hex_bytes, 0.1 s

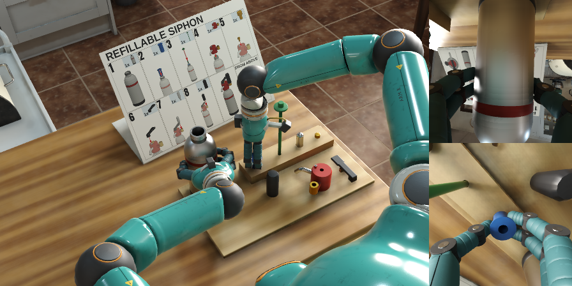R 39 1016 957, 1 100 0, -19 0 -98, 16, tips 0 -16 144, 12 17 146, -12 16 146. L -82 956 899, -22 44 87, -97 1 -26, 64, tips 0 45 145, 12 -36 147, -12 -36 146. Base. Camera 1916, -4 71 71, 100 6 0

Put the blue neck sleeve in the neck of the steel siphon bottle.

8008007CD7FD80081CFD98008008008008008008008008008008008008008008009B0800800800800800800800800800800800800
